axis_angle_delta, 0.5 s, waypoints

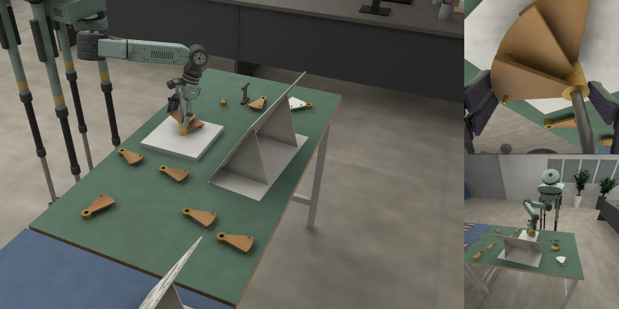R 722 -95 69, -17 -34 -93, 89 -45 0, 104. Base. Camera 1643 -1233 947, -42 70 -58, 85 52 1

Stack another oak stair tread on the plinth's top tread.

position: 0.0 0.0 0.0; rotation: 0.92 0.36 -0.16 0.1; gripper: 12.0
